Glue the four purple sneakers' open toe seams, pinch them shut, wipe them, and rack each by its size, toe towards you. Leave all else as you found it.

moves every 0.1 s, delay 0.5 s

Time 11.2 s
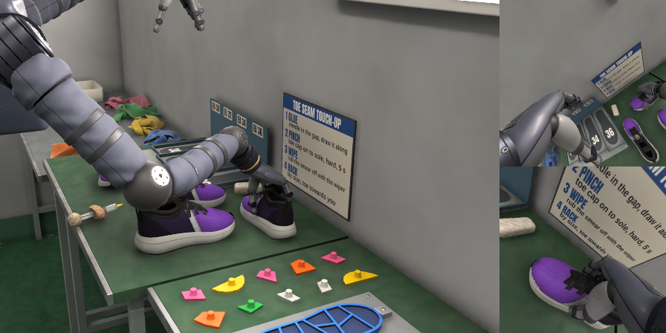C520 R511646586500600500587500549051t516512625i521579625m504576625r487577621l472577609e452599502 L455538626500600500410500457096t515512623i521394624m504394625r487393622l472396602e383511676

hold
Ri500481496m501487497r500495499l501498500
R500498500t501521496i500487498m500491498
Rt501519496i499489498r500497500
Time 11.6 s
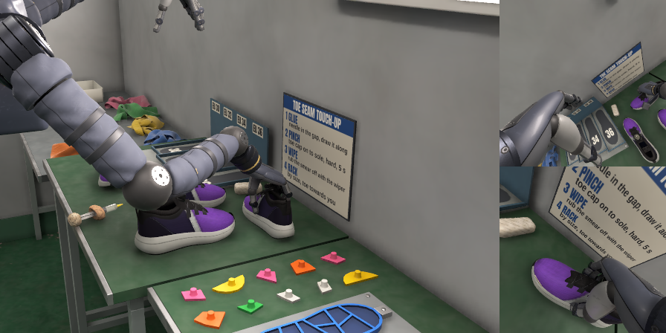C520 R511646586500600500587500549043t516516624i520576625m504573624r488573621l472574609e452599502 L455538626500600500410500457096t515512623i521394624m504394625r487393622l472396602e383511676

Rl500499500
R500497500r500498500
R500494500t501522495i500487497m501490497r500497500
R501490500500499500500
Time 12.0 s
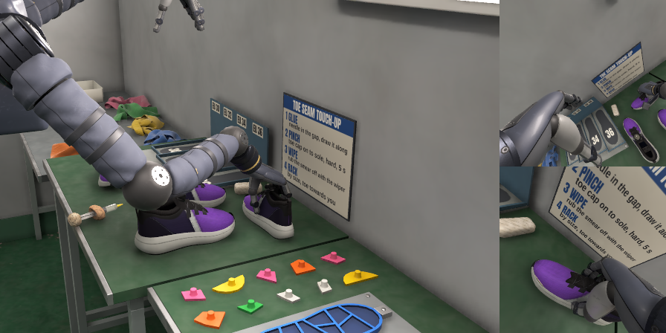C520 R511646586500600500587500549037t514518624i521572625m504569625r488570621l472572609e452599502 L455538626500600500410500457096t515512623i521394624m504394625r487393622l472396602e383511676

R504487501e508492500
R510486504500497500500t502524495i499487497r500497499l500499500
R518489508500495500500t502527493i499486496m500491497r500496499
R522496511500494500500t502529492i499485496m500490497l500498500
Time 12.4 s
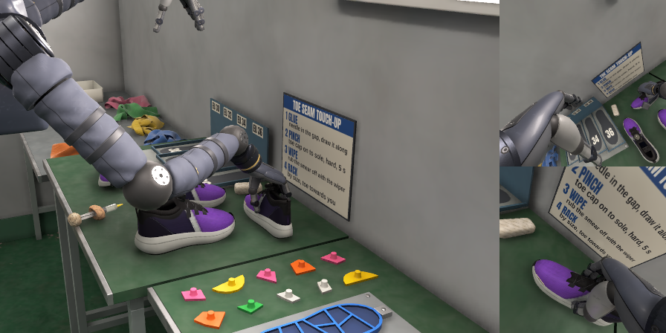C520 R511646586500600500587500549035t515519624i521571625m504568625r488569621l473571609e452598502 L455538626500600500410500457096t515512623i521394624m504394625r487393622l472396602e383511676

R524503511500494500500t502530491i500484496
R520509509500495500500
R514511506500497500500r501497499l500498500
R507510503500498499500
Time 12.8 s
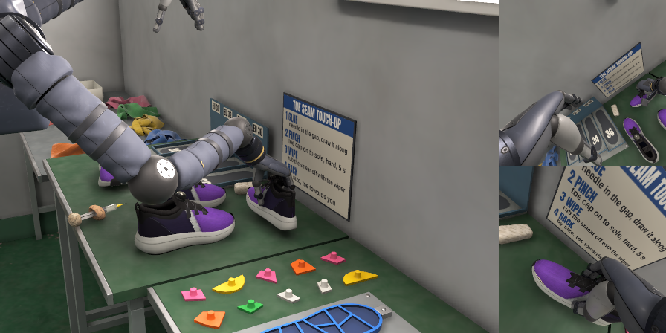C520 R514641587500600500585500552033t515520624i521569625m504566625r487567621l473570609e455596502 L454538626500600500410500457096t515512623i521394624m504394625r487393622l472396602e383511676

R502507501
R500504500i499484495m500490496l500498500
R499502500
hold
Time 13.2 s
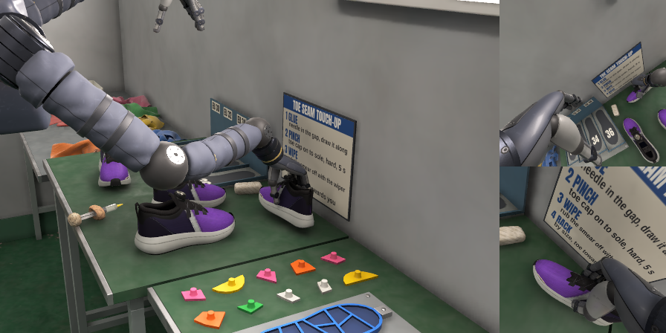C520 R524643591499600500581501559031t515521624i522569625m504566625r487566621l473569609e459591510 L455538626500600500410500457096t515512623i521394624m504394625r487393622l472396602e383511676

Rl500498499
hold
Rt501515497i499492498m501495498r500499500l500499500
Rt500501500i500500501m500500501r500501500l500501501
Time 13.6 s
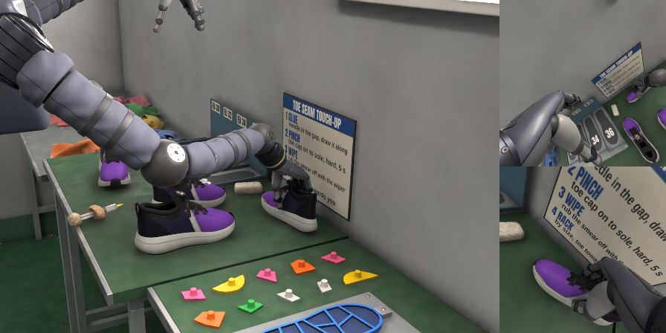C520 R525646592500600500580500560030t515522624i522568625m504566625r488566621l472566609e459591512 L455538626500600500410500457096t515512623i521394624m504394625r487393622l472396602e383511676

Rt500499500i500502500m500502500r500502500l500503501
Rt500498500i500503500m500503500r500503500l500504500
Rt500498499i500503499m500503499r500504500l500505500
Rt500494500i500507500m500510500r500509500l500511500
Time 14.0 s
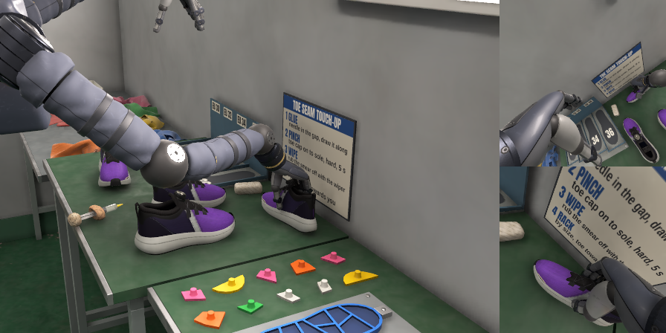C520 R525646592500600500580500560030t515522624i521568625m503565625r488565621l472565609e458591512 L455538626500600500410500457096t515512623i521394624m504394625r487393622l472396602e383511676

Rt500486500i500515500m500517500r500513501l499520500
Rt500480500i500520500m500521500r500520501l499523498
Rt500487500m500516500r500517501l501516497
Rr500512500l501507497
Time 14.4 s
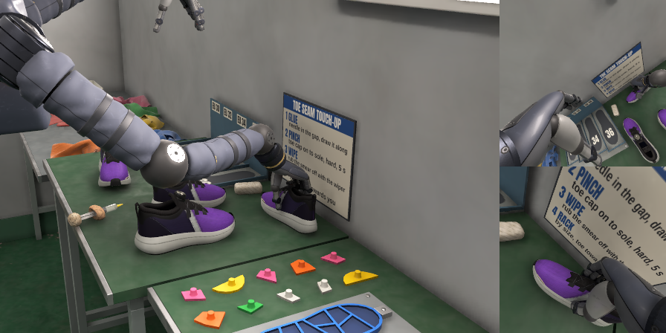C520 R525646592500600500580500560037t515518624i521572626m504569625r488568621l472568610e458591512 L455538626500600500410500457096t515512623i521394624m504394625r487393622l472396602e383511676

hold
Rt500501500
hold
hold
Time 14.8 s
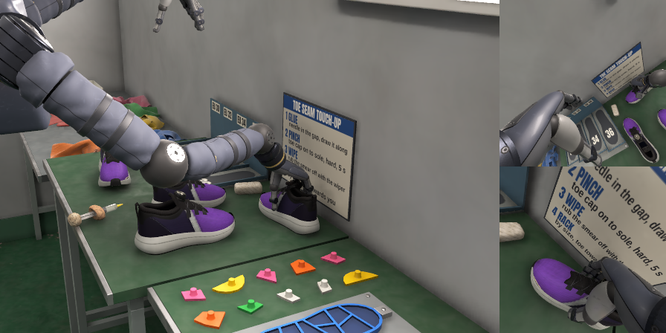C520 R525646592500600500580500560072t515502624i521589626m504588625r488586622l471591609e458591512 L454538626500600500410500457096t515512623i521394624m504394625r487393622l472396602e383511676

R500494500
R500485500
R500474500
R500467499
R500463499
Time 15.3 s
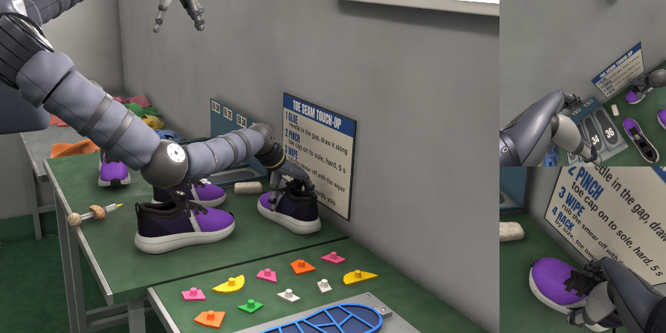C520 R525646592500600500580500560078t515500624i521594625m504593626r488594622l472595607e458591512 L454538626500600500410500457096t515512623i521394624m504394625r487393622l472396602e383511676

R500463500
R500471500
R500481500
R500490500
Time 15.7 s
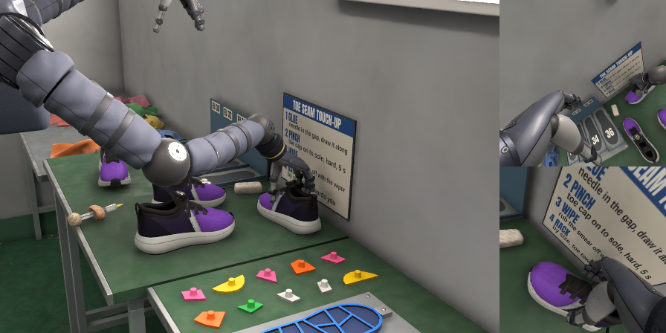C520 R525638592500600500580500560078t515500624i521594625m504593626r488594622l472595607e460590511 L455538626500600500410500457096t515512623i521394624m504394625r487393622l472396602e383511676

hold
hold
hold
hold
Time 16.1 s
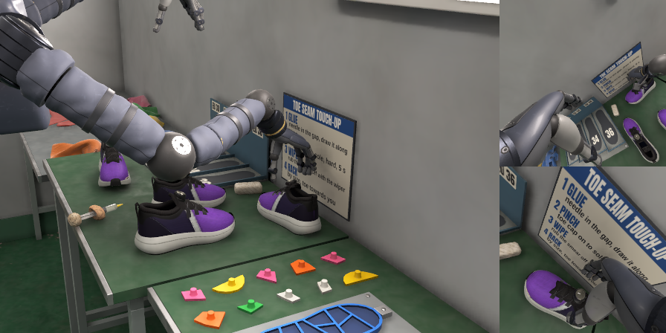C520 R525624592501600500580500560078t515500624i521594625m504593626r488594622l472595607e463586509 L454538626500600500410500457096t515512623i521394624m504394625r487393622l472396602e383511676

hold
R500501500
hold
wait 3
Rt500497500i500504500m501503500r500493499l500498501
